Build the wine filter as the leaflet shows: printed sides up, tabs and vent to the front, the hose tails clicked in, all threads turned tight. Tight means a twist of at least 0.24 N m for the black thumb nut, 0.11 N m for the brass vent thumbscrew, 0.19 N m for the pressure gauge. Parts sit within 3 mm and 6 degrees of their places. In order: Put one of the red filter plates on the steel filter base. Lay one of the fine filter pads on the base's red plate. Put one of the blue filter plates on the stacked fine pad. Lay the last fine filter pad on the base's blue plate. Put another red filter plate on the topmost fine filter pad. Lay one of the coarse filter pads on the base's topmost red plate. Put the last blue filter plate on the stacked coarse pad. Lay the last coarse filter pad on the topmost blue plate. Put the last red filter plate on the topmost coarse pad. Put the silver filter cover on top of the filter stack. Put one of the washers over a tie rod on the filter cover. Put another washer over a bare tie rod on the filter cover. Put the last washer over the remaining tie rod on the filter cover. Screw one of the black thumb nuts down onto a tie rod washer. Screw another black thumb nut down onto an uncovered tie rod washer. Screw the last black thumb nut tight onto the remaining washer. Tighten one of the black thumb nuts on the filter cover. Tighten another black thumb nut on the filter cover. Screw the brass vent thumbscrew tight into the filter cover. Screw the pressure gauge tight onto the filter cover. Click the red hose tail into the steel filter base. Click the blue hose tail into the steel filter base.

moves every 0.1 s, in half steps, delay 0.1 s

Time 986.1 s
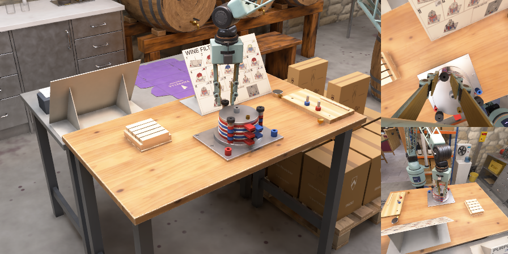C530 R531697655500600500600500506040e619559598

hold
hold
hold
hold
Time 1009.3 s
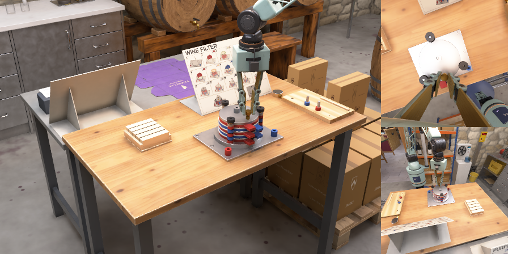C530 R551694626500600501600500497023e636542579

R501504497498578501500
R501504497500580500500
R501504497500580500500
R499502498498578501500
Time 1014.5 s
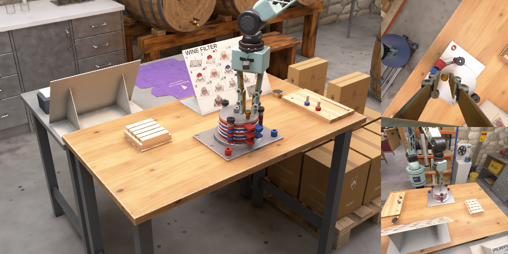C530 R551694626500600500407500538031e635542580

R500500500500422500500
R500500500500424500500
R500500500500422500500
R500500500500422500500
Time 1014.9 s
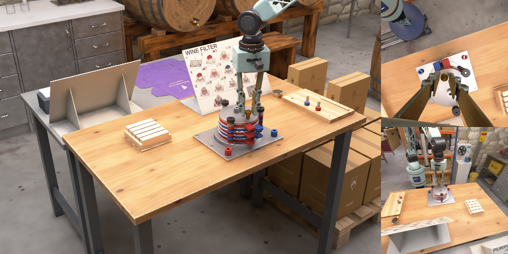C530 R551694626500600500402500478031e636542580

R500500500499422498500
R500500500499422498500
R500500500500424500500
R500500500500422500500
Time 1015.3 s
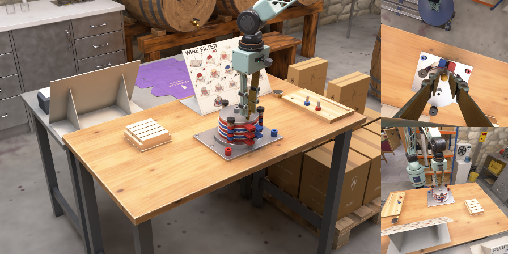C530 R551694626500600500433500426031e635542580

R500500500500422500500
R500500500500422500500
R500498500500422500500
R500500500500422500500
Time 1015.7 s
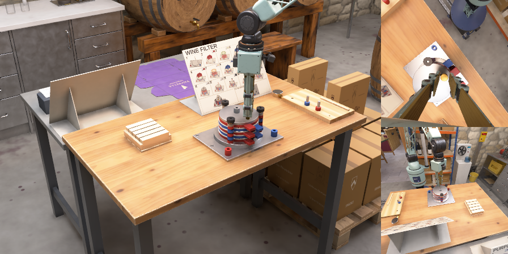C530 R551694626500600500488500401031e635542580

R500502500500424500500
R500500500500424500500
R500500500500422500500
R500500500500422500500
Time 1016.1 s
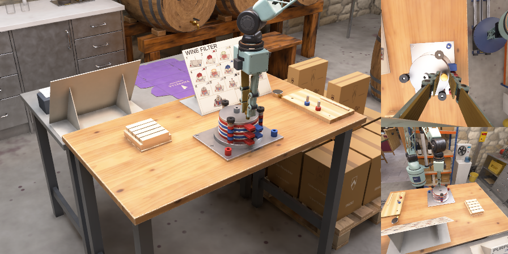C530 R551694626500600500546500411031e635542580

R500500500500422500500
R500500500500422500500
R500500500500422500500
R500500500500422500500
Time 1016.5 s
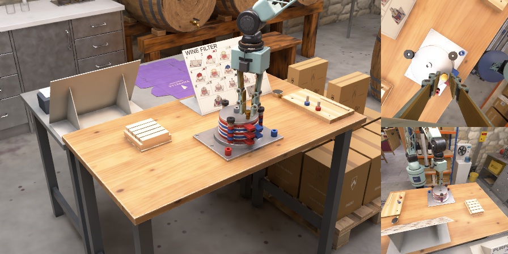C530 R551694626500600500589500455031e635542580

R500500500500422500500
R500500500500422500500
R500500500500422500500
R500500500500422500500
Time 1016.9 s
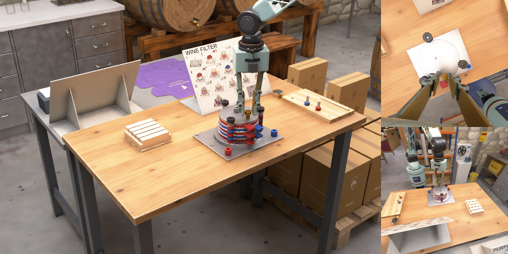C530 R551694626500600500599500514031e635542580

R500500500498422501500
R500500500498428501500
R500500500500442500500
R500498500500460500500
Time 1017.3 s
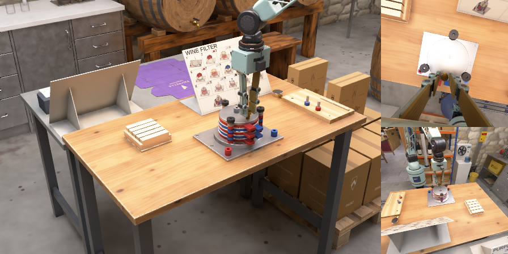C530 R551694626500600500574500567031e635542580

R500498500500482500500
hold
hold
R500500500500500500483
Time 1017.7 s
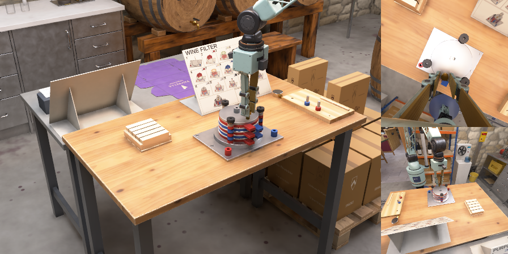C530 R551694626500600500560500580031e635542580

hold
hold
hold
hold
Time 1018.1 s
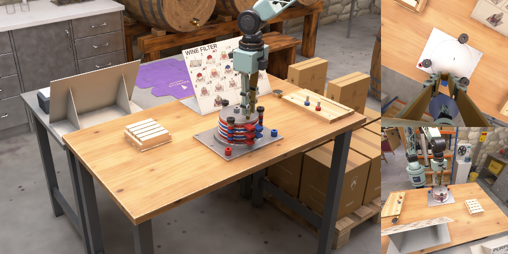C530 R551694626500600500560500580023e636542580

hold
R500500500500516500500
R500500500500548500500
R499500498500572500500
R499500498500578500500
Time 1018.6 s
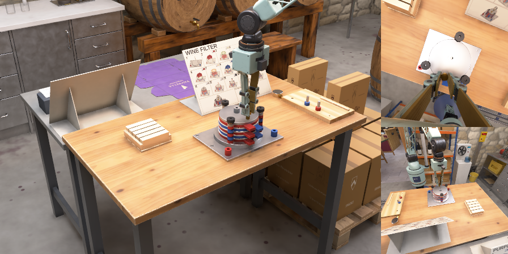C530 R551694626500600500573500568023e635542580

R500500500500578500500
R500500500500578500500
R500500500500578500500
R500500500500578500500
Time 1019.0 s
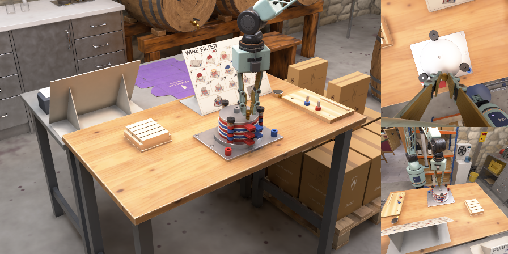C530 R551694626500600500599500514023e636542580

R500500500500578500500
R500500500500578500500
R500500500500578500500
R500500500500578500500
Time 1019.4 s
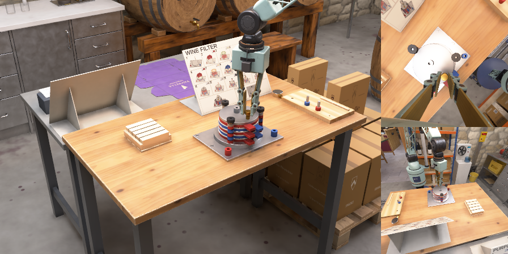C530 R550694626500600500585500448023e636542580

R502500499500578500500
R502500499500578500500
R502500499499578498500
R502500499499578498500
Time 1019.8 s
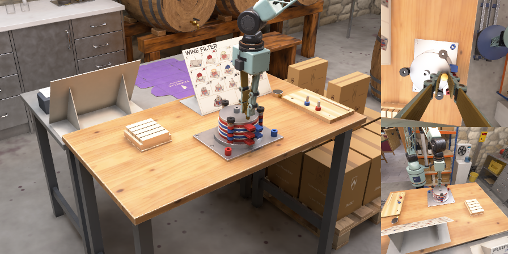C530 R550694626500600500546501411023e636542579

R502500499500578500500
R502500499498578501500
R502500499498578501500
R502500499499578498500
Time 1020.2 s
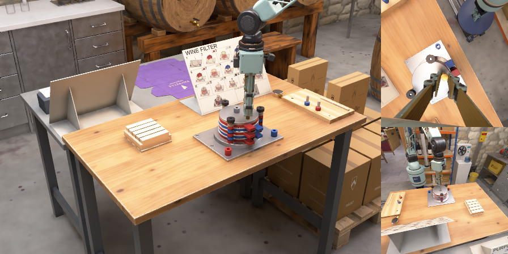C530 R550694626500600500487500401023e636542580

R502500499499578498500
R501500497498578501500
R502500496500578500500
R501500497500578500500
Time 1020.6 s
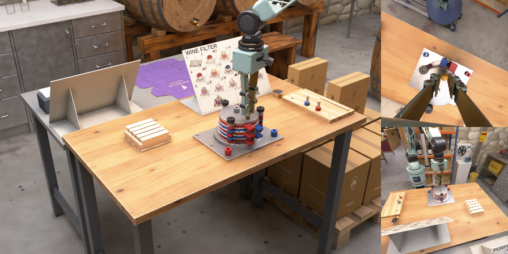C530 R550694626500600501432500426023e635542580

R501500497497578499500
R501500497498578501500
R501500497498578501500
R501500497498576501500
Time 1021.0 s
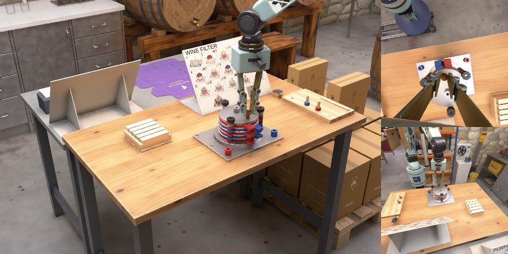C530 R550694626500600500402500479023e635542580

R501500497498578501500
R501500497498578501500
R501500497498578501500
R501498497498578501500
